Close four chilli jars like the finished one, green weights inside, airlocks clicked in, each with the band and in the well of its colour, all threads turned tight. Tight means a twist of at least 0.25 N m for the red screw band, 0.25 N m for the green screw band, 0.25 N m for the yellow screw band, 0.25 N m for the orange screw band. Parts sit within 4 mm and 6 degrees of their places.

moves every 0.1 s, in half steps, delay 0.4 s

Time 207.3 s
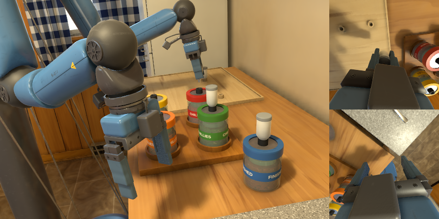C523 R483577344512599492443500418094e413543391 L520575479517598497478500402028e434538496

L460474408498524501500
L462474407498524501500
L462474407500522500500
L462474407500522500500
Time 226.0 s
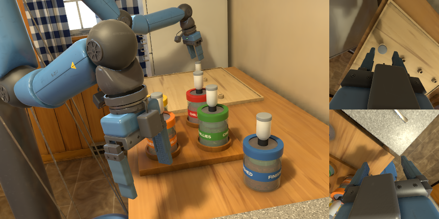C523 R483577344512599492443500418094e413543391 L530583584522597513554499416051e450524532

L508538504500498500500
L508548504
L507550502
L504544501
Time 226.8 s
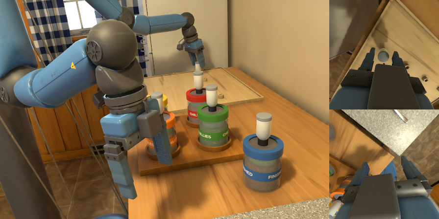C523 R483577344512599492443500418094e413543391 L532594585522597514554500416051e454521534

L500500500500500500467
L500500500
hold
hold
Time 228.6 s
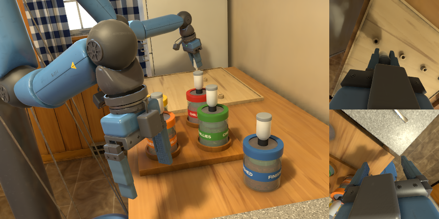C523 R483577344512599492443500418094e413543391 L527587569524596511543500409029e443531524

L468480399499526503500
L468482399499524503500
L468482399500524500500
L468480399500526500500
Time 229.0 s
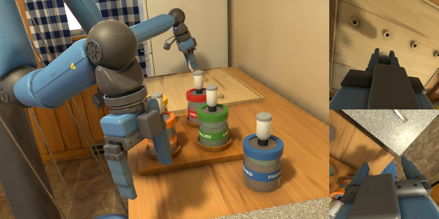C523 R483577344512599492443500418094e413543391 L519582544526596506522500403029e431538513

L468480399498526501500
L468482399498524501500
L468482399498524501500
L468480399498526501500
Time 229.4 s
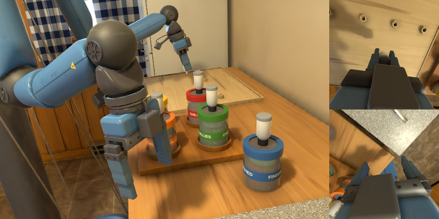C523 R483577343512599492443500418094e413543391 L512578522526597502504501400029e422541506

L468480399500526500500
L468482399500524500500
L468482399498524501500
L468480399498526501500
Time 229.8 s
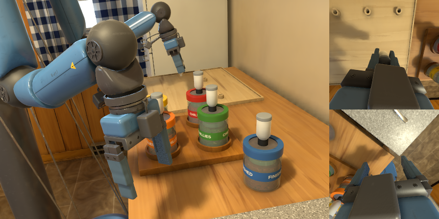C523 R483577344512599492443500418094e413543391 L504573500526597497485501401029e414542502

L468480399498526501500
L468480399498524501500
L468480401500524500500
L468480399500524500500
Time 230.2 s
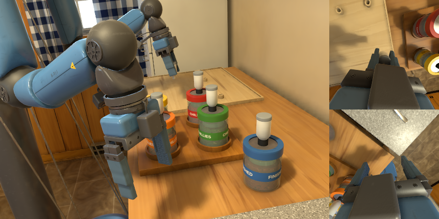C523 R483577343512599492443500418094e413543391 L498570480525597493469501405029e411543501

L467482397498526501500
L468486401498524501500
L471492409498522501500
L477502430499518503500
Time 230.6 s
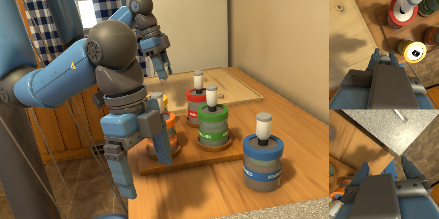C523 R483577344512599492443500418094e413543391 L490565458523597488452501412029e412543498

L485512454500512500500
L493510477
hold
L500500500498500501500
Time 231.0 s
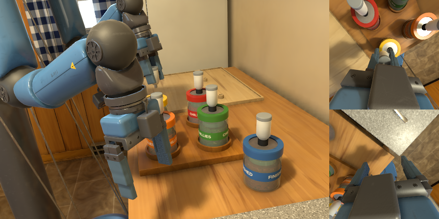C523 R483577343512599492443500418094e413543391 L484564439520597484438500421029e415542493

hold
hold
L500510500
L501522502501502502500
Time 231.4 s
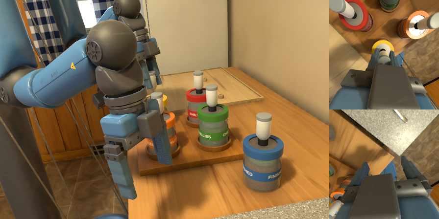C523 R483577344512599492443500418094e413543391 L483565436520596483436500423029e415542492

L501522502
L500516500500500500500
L500508500
hold
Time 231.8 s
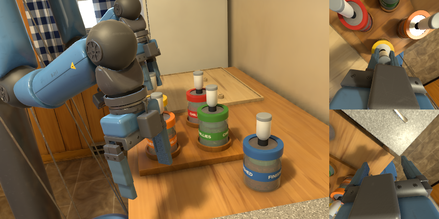C523 R483577343512599492443500418094e413543391 L483568436520597483436500423029e415542493

hold
L500506500
L498512501
L499518503
L499524503
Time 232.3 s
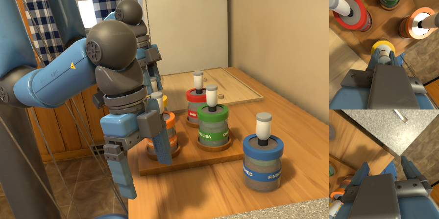C523 R483577343512599492443500418094e413543391 L483570436520597483436500423029e414542493

L499530503
L499534503
hold
hold
L497518503
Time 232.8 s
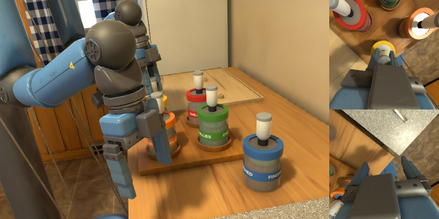C523 R483577344512599492443500418094e413543391 L483570436521596482436500423029e414542494

L497504503504500505516
L499502503503500503500
L498502501
hold
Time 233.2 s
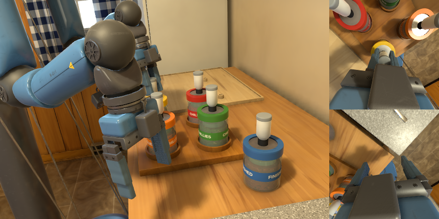C523 R483577344512599492443500418094e413543391 L483570436521596482436500423029e414542494

L498492501
L500472500
L500450500500500500504
L498430501
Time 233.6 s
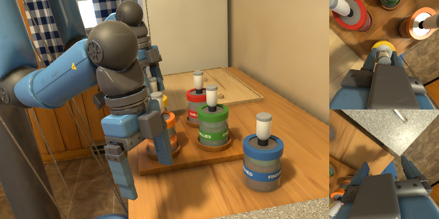C523 R483577343512599492443500418094e413543391 L483571436520597483436500423045e414542494

L494422506497500497529
L479436519490500489500
L462458531486500481531
L460474532486500483500
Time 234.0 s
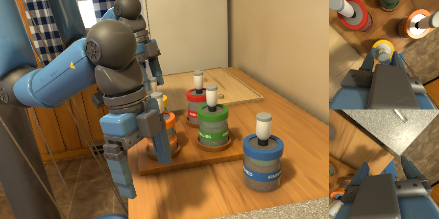C523 R483577344512599492443500418094e413543391 L483562436520597483436500423049e417541491

L470482524489500487500
L485490513
hold
L503502497500500500500
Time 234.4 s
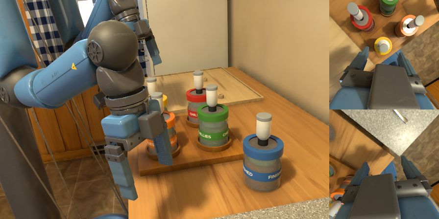C523 R483577343512599492443500418094e413543391 L477550441529593476436500423094e409543498

hold
hold
hold
hold
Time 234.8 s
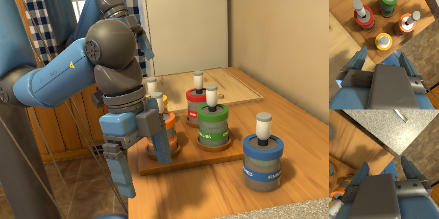C523 R483577344512599492443500418094e413543391 L474548443533590473436500423094e406543501

L499500503
hold
L500500500
hold
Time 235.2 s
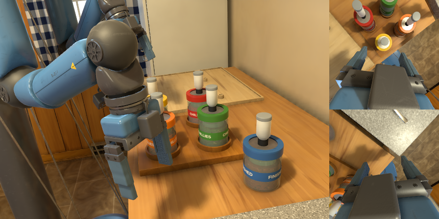C523 R483577343512599492443500418094e413543391 L474548443533590473436500423094e406543500

hold
L498500501
hold
hold
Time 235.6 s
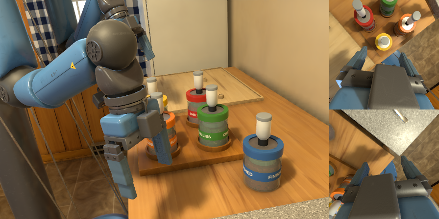C523 R483577343512599492443500418094e413543391 L474548443533590473436500423094e405543501

hold
hold
hold
hold
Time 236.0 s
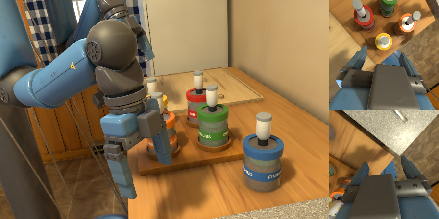C523 R483577344512599492443500418094e413543391 L474548444533590473436500423094e405543501

hold
hold
hold
hold
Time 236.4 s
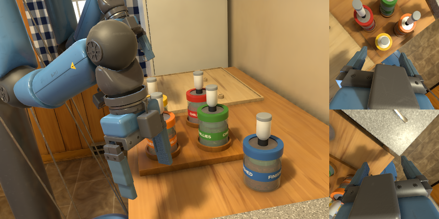C523 R483577343512599492443500418094e413543391 L474548444533590473436500423094e405543501

hold
hold
hold
hold
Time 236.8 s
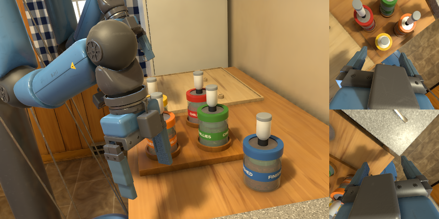C523 R483577343512599492443500418094e413543391 L474548444533590473436500423094e405543501

done
